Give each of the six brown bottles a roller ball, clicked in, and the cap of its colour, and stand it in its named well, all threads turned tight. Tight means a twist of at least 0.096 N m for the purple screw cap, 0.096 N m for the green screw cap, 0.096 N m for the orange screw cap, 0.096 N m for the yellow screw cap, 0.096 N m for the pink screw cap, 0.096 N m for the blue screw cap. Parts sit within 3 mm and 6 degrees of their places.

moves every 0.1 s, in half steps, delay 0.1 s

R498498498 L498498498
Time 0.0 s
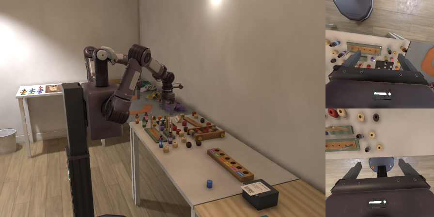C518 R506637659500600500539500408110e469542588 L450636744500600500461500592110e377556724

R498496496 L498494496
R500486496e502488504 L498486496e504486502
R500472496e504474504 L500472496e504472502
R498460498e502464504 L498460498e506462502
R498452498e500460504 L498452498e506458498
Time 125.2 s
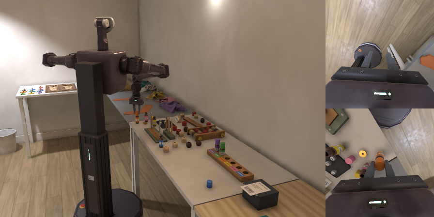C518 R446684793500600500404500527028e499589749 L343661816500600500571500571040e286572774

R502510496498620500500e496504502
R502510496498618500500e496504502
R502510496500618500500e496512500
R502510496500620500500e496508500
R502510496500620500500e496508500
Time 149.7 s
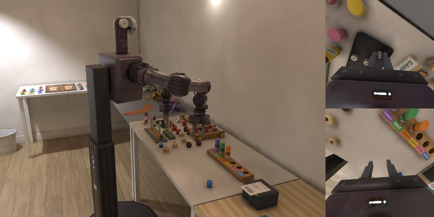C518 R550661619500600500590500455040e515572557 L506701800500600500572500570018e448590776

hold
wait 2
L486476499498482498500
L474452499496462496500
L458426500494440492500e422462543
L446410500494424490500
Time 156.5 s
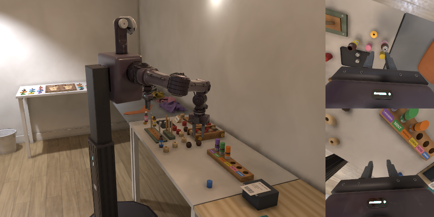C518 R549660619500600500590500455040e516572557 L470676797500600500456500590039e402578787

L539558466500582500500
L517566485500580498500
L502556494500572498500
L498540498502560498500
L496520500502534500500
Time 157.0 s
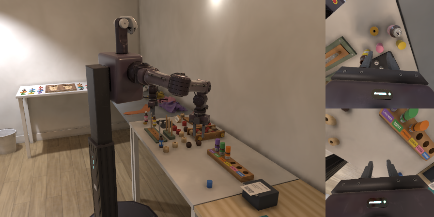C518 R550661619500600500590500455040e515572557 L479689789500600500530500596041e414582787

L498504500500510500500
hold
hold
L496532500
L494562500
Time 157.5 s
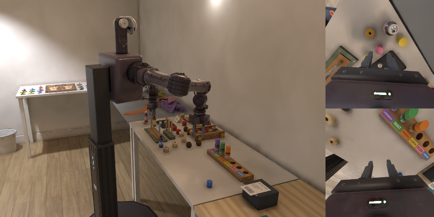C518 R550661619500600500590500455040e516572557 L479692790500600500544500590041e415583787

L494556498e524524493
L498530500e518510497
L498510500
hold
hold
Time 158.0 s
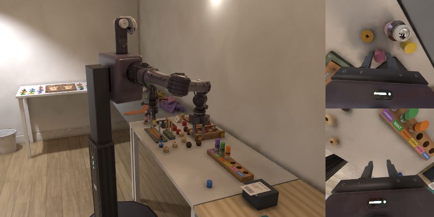C518 R550661619500600500590500455040e515572557 L478703790500600500544500590041e419588786

L498500500500500500460
hold
hold
hold
L498498498
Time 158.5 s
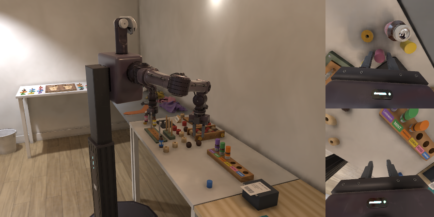C518 R550661619500600500590500455040e515572557 L478703790500600500544500590034e419588786

hold
hold
hold
L496484502500484498500
L494470504498466496500
L492454506498446494500
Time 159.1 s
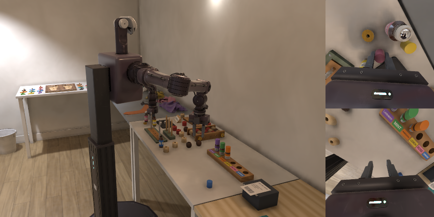C518 R550661619500600500590500455040e515572557 L478702790500600500539500592028e418587786

L490442508498430494500
L488434509500424494500
L486432509500424492500
L486432511502424492500e460472500
L483432515502424494500
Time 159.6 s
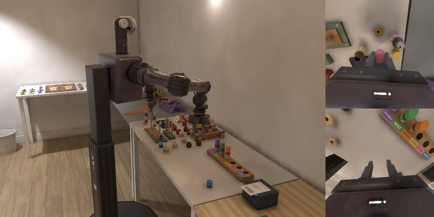C518 R550661619500600500590500455040e515572557 L476686792507600502477500597028e405583787

L475438519502424494500
L467452523504424494500
L463482528506424496500
L463510528506426496500
L471520523506434496500
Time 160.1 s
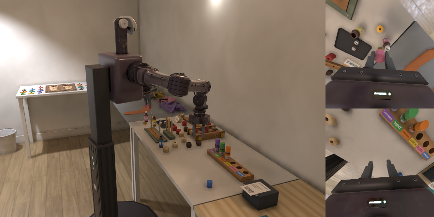C518 R549661619500600500590500455040e516572557 L469673798508599511418500557028e394578786

L481518513504446498500
L490510506502468498500
hold
hold
hold
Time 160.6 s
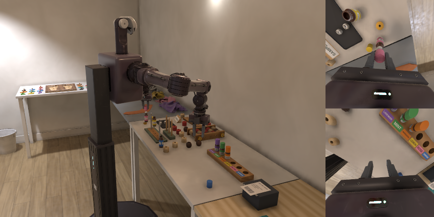C518 R550661619500600500590500455040e516572557 L464676802504598517402500521028e393579786

L500512498
L500526496
L498528494
L498520494
L496512496
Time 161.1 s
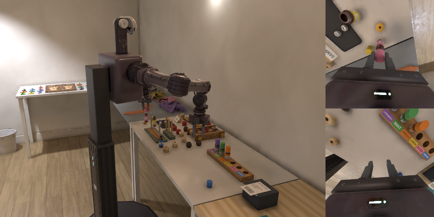C518 R550661619500600500590500455040e516572557 L465681801504599517402500521028e395580786

L496508498
L500504504
L502502508
L500500508492500502500
L498500502484500503500
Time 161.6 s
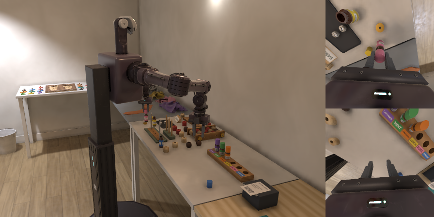C518 R550661619500600500590500455040e516572557 L465683802504599517402500521028e396581786

L500500498480500505500
L498502496478500505500e528500505
L498500496484500503500
hold
hold
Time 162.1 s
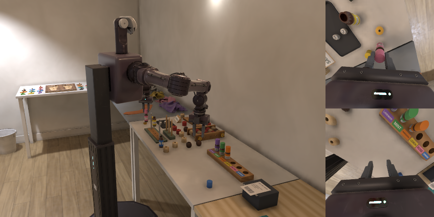C518 R550661619500600500590500455040e516572557 L465684802500600500402500521028e400581787

hold
hold
L498498500500500500510
L498498500500500500507
hold
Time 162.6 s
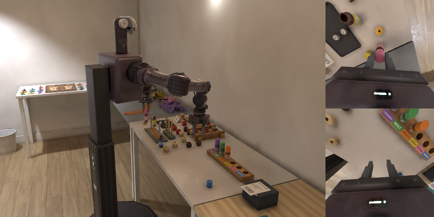C518 R550661619500600500590500455040e516572557 L464684802500600500402500521028e400581787

hold
L498500498500498498462
hold
L498500498500500500500
hold
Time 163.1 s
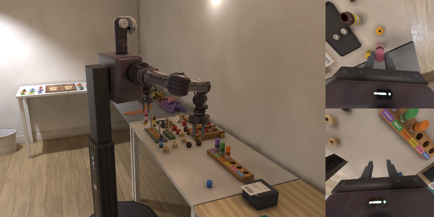C518 R550661619500600500590500455040e516572557 L464684802500600500402500520028e400581787

hold
L496504500
L496508500500508500500
L496510500500550500500
L496512498500594502500
L496512498500614502500
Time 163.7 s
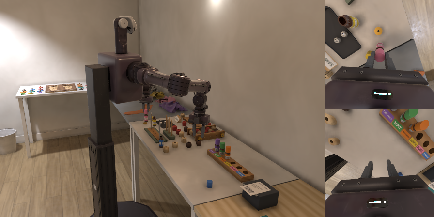C518 R549661618500600500590500455040e516572557 L464684802500600500407501536028e400581787

L496512498500620500500e508492502
L496512498500620500500
L496512498500620500500
L494512498500620500500
L494512498500620500500
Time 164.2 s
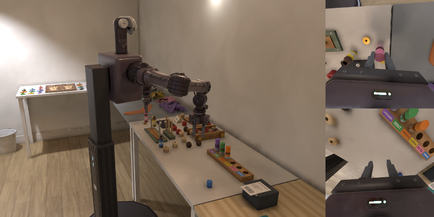C518 R550661618500600500590500455040e516572557 L465684802500600500489500599028e401579787

L494512498500620500500e510492502
L494512498500620500500e510490502
L494512498500620500500e510492502
L494512498500620500500
L494512498498620500500
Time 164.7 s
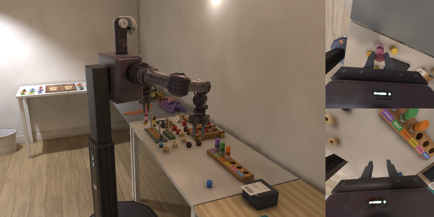C518 R550661618500600500590500455040e516572557 L464684802500600500585500553028e403577788

L494512498498620500500
L494512498500618500500
L494510498498618500500e514488503
L494512500498620500500
L494512498500620500500
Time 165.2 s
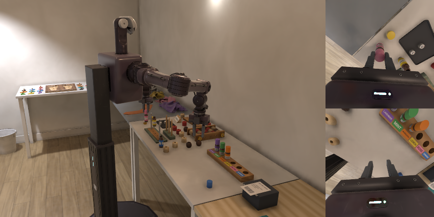C518 R550661618500600500590500455040e516571557 L464684802500600500585500447028e404574788

L494510500500620500500
L494510500498620502500
L494510500498620502500
L494510500500620500500
L494510500500620500500e504508500
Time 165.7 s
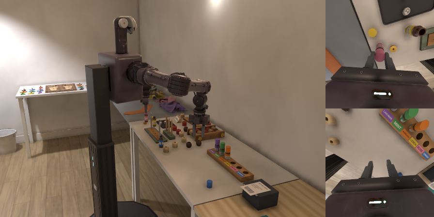C518 R550661618500600500590500455040e516571557 L464684802500600500488500401028e405572788

L496510500500610502511e506512500
L496506500500570500500e508504502
L498500498500518500500
L498500498500454500500
L500498498500406500500
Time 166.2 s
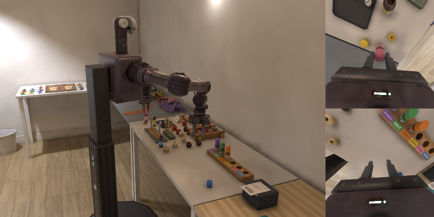C518 R550661619500600500590500455040e516571557 L464684802500600500425500434038e405572788

L496498498500386500500
L496498498500382500500
L498498498500382500500
L500498498500382500500
L500500500500382500500e502506500
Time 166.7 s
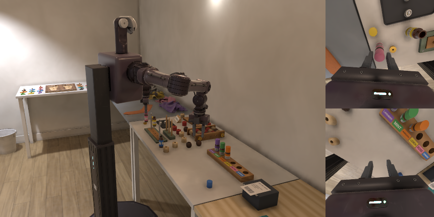C518 R549660619500600500590500455040e516571557 L464684802500600500517500401039e403575788

L498500500500384500500
L500498498502384500500
L498498498500382500500
L498498498500382500500
L498500500500382500500e504504500
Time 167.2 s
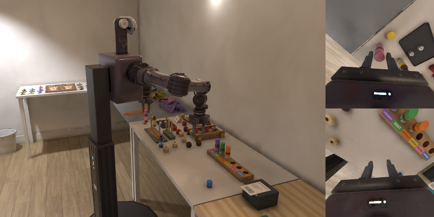C518 R550660619500600500590500455040e515572557 L465684802500600500596500472039e402578787

L500500500500382500500
L500500498500382500461
L498500498500384500500
L498498500500392500500
L498498500500432500500
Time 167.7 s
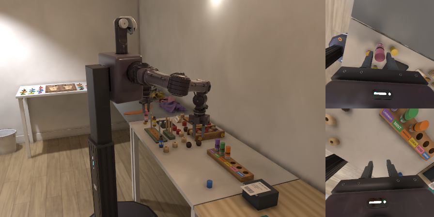C518 R550661619500600500590500455040e516572557 L465684802500600500567500574039e401580787

L498498500500476500500
L498498498500496500500
L498500498
hold
hold
L498504500
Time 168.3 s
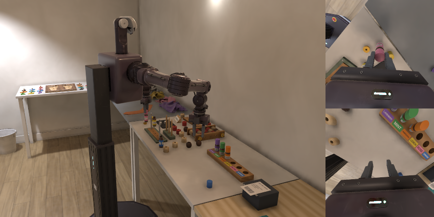C518 R550661619500600500590500455040e516572557 L465684802500600500542500591028e401581787

L496508500500508500500
L494510498500550500500
L494510498500594500500e508490502
L494510498500616500500
L494510498500620502500
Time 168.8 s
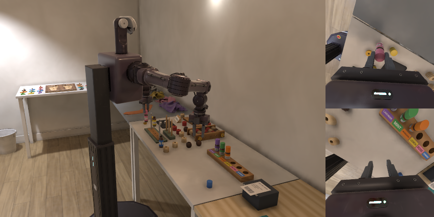C518 R550661618500600500590500455040e516572557 L464684802500600500578500562028e401580787

L494510500500620500500
L494510500500620500500
L494510500500620500500
L494510500500620500500e510492502
L494510500500618500500e510488502
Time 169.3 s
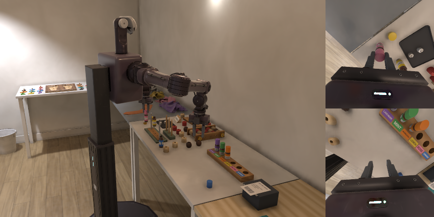C518 R550661618500600500590500455040e516572557 L464685802500600500590500456028e402578787

L494510500500618500500e510490502
L494510500498620500500
L494510500498620500500
L494510500500620500500
L494510500500620500500
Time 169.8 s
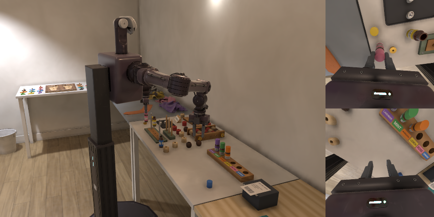C518 R550661618500600500590500455040e516572557 L464685802500600500499500400028e403575788

L494510500498620502500
L496510500498612502512e516488501
L496504500500570500500e512490503
L498500498500516500500
L498500498500454500500
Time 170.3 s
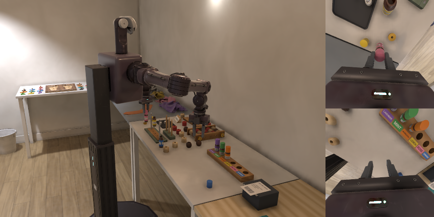C518 R550661619500600500590500455040e516572557 L464685802500600500424500435028e405572788

L498498498500406500500
L498498498500386500500
L498498498500382500500
L498498498500382500500e502506500
L498498498500382500500
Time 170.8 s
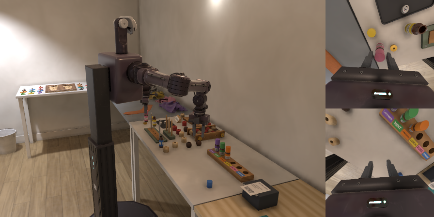C518 R550660619500600500590500455040e515572557 L464685802500600500506500400040e403575788

L500498498500384498500
L498500498500384500500
L498500498500382500500
L500500498500382500500e504506500
L498500498500382500500
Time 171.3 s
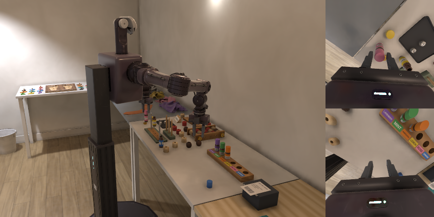C518 R550661619500600500590500455040e515572557 L464685802500600500592500461040e402577787

L500498498500382500500
L498498498500382500500
L500498500500382500500
L500500500500382500500e506506500
L500500500500382500500
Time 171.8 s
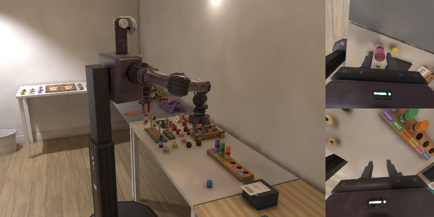C518 R550661619500600500590500455040e516572557 L464685802500600500575500566040e401580787

L500498500500384500500
L498500500500382500460
L498498500500382500500
L496498500500390500500e504504500
L498500500500432500500
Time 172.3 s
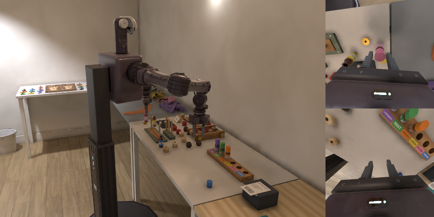C518 R550661619500600500590500455040e516572557 L465685802500600500474500596033e400582787

hold
L498498498500496500500
hold
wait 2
L498504498
L496508500500510500500
